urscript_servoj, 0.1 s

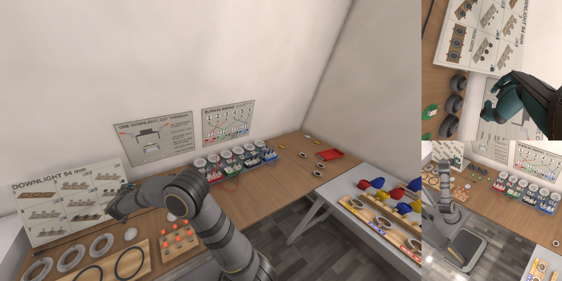R joints -25 38 22 96 -104 47 65, 559 268 176, 52 -52 -68, 77 62 12, 11, tips 14 23 90, 15 56 91, 6 36 62. Torso joints 567. Base. Camera 20 123 756, 75 -34 -57, -42 -91 0
servoj([-0.4339, 0.6548, 0.3764, 1.6698, -1.8068, 0.8190, 1.1274])
rq_move(221)
set_thumb([0.014, 0.023, 0.090])
set_index([0.015, 0.056, 0.091])
set_middle([0.006, 0.036, 0.062])
set_torso([0.567])
set_base([0.000, 0.000, 0.0000])

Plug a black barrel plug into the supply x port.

servoj([-0.4545, 0.6813, 0.3310, 1.6770, -1.7307, 0.8149, 1.1111])
set_middle([0.005, 0.036, 0.063])
